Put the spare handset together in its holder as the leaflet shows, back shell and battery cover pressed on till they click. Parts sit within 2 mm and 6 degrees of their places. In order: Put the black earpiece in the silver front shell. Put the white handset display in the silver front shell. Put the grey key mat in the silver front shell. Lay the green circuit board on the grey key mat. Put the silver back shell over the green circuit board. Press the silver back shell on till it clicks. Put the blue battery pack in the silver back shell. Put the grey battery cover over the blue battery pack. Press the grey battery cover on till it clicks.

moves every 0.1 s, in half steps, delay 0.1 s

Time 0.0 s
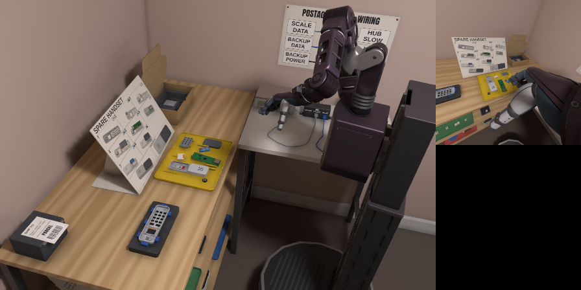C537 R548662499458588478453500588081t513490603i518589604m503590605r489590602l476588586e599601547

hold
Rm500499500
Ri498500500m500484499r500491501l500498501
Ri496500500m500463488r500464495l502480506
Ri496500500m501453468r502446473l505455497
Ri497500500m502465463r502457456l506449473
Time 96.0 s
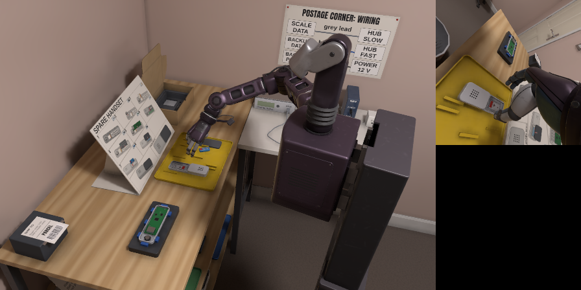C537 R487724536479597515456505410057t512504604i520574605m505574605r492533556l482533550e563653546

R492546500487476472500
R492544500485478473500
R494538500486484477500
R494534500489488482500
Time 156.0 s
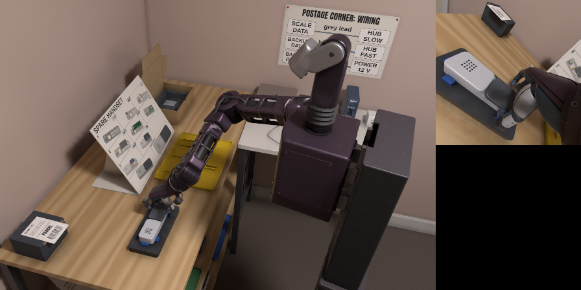C537 R460738471499600498403499522039t513505596i513575597m505537555r491535548l482534544e518663517

Rt500499501m500500506r500499504l500499503
Rm500500504
Rt500504497i500494494m500500503r500500504l501499504
Rt501512494i501488494
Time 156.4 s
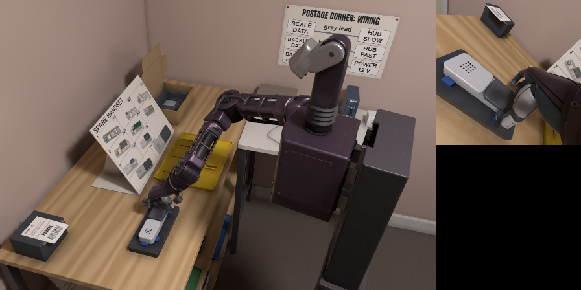C537 R460737471499600498403499522035t513506595i513571594m505537562r491534554l482533549e518662517

Ri501488496
Rt501509497i501490499
Ri500495500
Ri500495500
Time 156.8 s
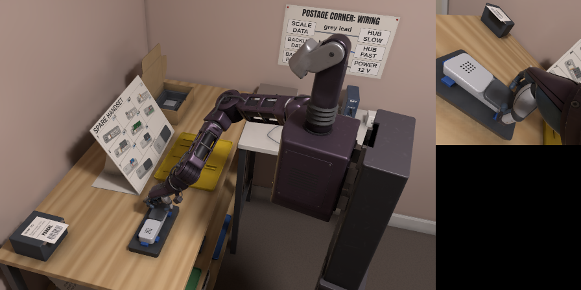C537 R460737471498600498403499522019t514516591i514560592m505536562r491534555l482532550e518662517

hold
Rt500502500
Rt500504500i500499500
hold
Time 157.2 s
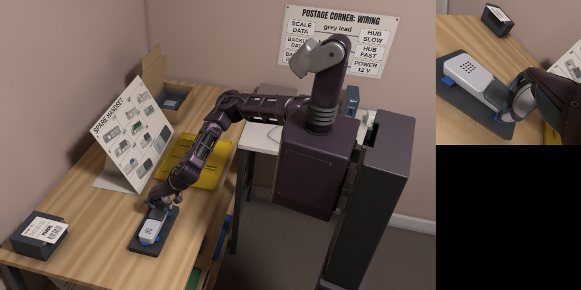C537 R460737471499600498403499522014t514520591i514557592m505536562r491534555l482532550e518662517

Rt500501499i500498499
Rt500503498i501495498m500500498r500500498l500501499
Rt500500499i500499499m500500501r500499500l500501500
R501504498t501501501i500502501m500500501r500500501
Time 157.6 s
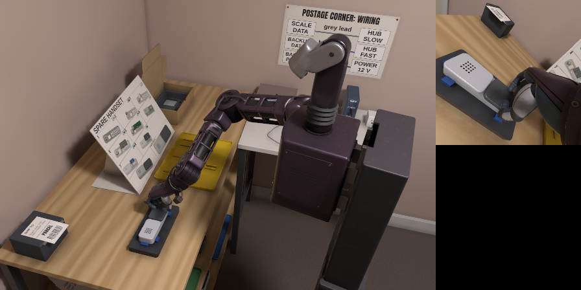C537 R460737471499600498403499522010t514522590i515554590m505536561r491534554l482533550e518662517

R501506498t500500501
R501508498
R500508498
hold
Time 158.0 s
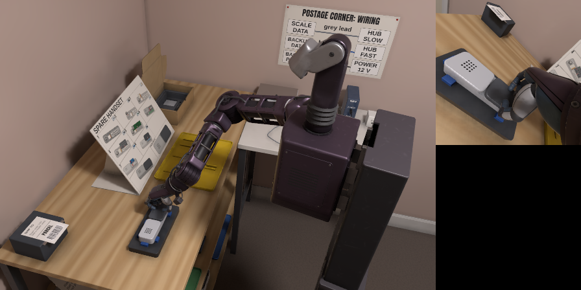C537 R460739471498600498403499522012t514522590i515556591m505536563r491534556l482533550e518663517

hold
hold
Ri499501500
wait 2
R501508498i499501501
R501512498e497502495
R501516498t501499501
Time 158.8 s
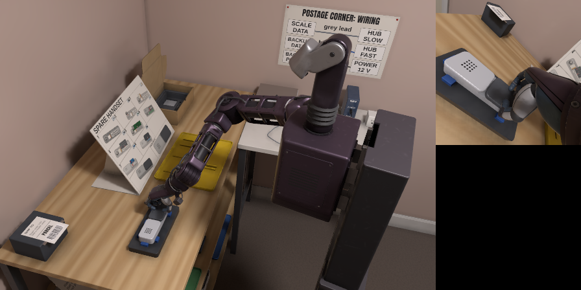C537 R460739471498600498403498522012t514522590i514557591m505536563r491534556l482533550e518663516

R501520498
R500520498
R500520498i499501502
Rt501499502
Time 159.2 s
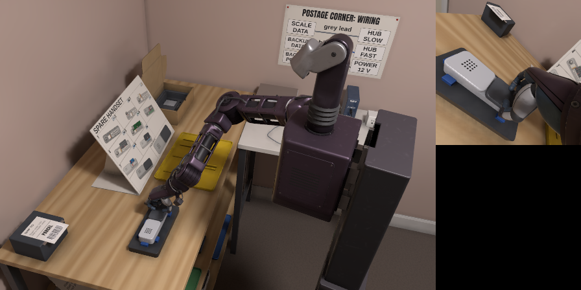C537 R460739471498600498403498522012t514522589i514557590m505536563r491534556l482533550e518663516

R501518498i499501503
R502512500
R502506500t501499503
R502502500i499501503
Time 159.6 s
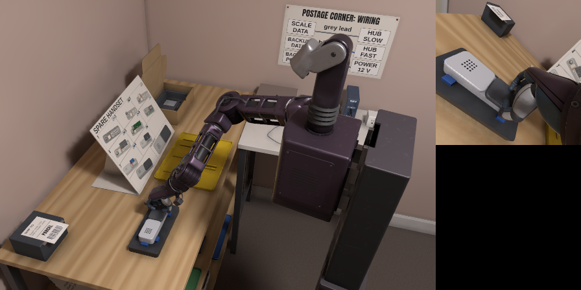C537 R460739471498600498403498522012t514522590i514556591m505536563r491534556l482533550e518663516

R501500498t501499502
hold
Rt501498501
hold
Rt501498500
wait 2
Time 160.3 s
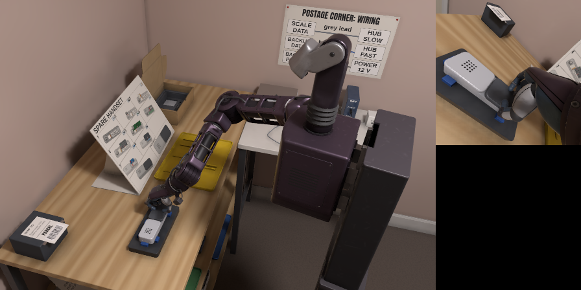C537 R460739471498600498403499522013t515521591i514556593m505536563r491534556l482533550e518663516

R502488500i499502501
R504470499t499494500i499507500
R510440499501500506500t498486502i498519502e505466521
R520420497502500514500t498484508i499522510e512458530
R532410498502500524500t498483511i499514510e522464538
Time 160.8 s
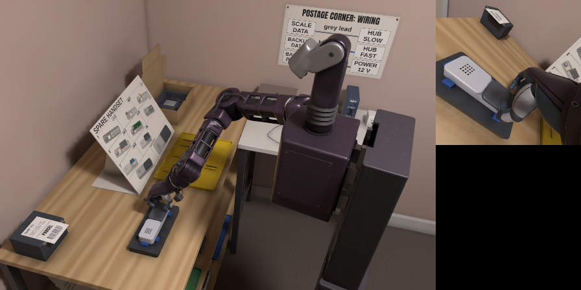C537 R462729471494600498403495522034t514509595i512574598m505536563r491534556l482533550e519658520

R543414497502500532500t499489509e528476536
R545428497502500532500i500501502
R540442496501500529500
R530458497502500522500
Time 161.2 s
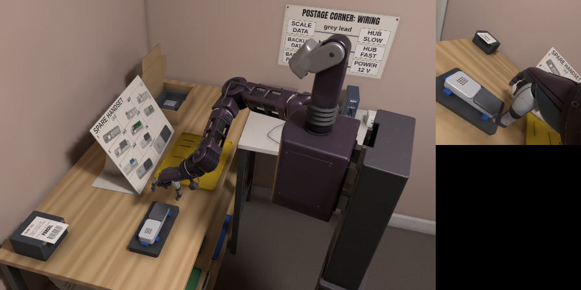C537 R468715471476597499405477522048t513498604i512580604m505536563r491534556l482533550e524654526

R522472497502500516500
R512486497
hold
hold
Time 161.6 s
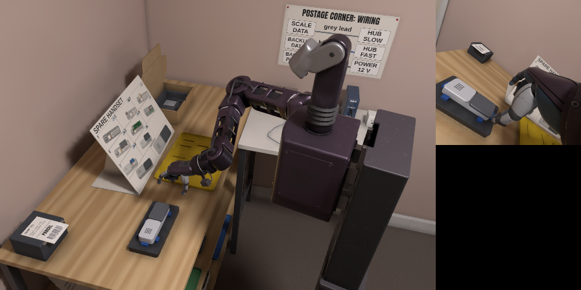C537 R472710471467595500408468522048t513498604i512581604m505536563r491534556l482533550e526655528

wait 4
R500502498
hold
hold
hold
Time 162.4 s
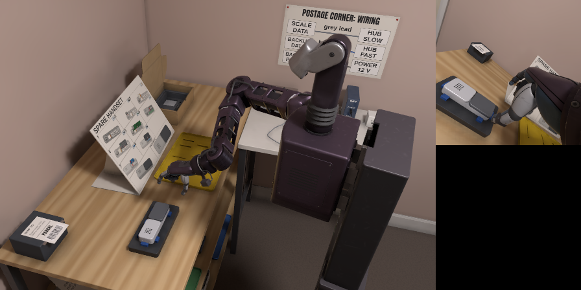C537 R471711471468595500408468522048t513498604i512581604m505536563r491534556l482533550e526655528

hold
hold
hold
hold
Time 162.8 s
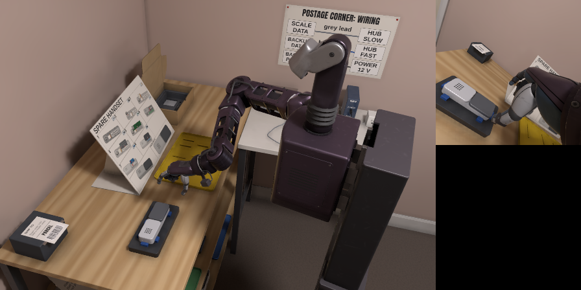C537 R471711471468595500408468522048t513498604i512581604m505536563r491534556l482533550e526655528

hold
hold
hold
hold
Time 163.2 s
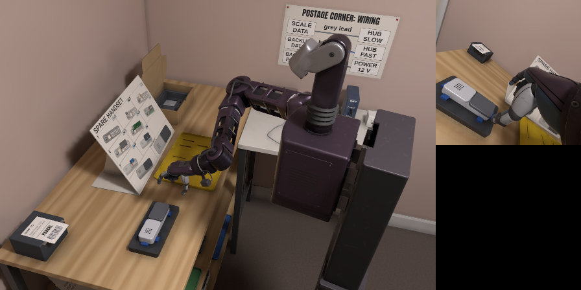C537 R471711471468595500408468522048t513498604i512581604m505536563r491534556l482533550e526655528

done
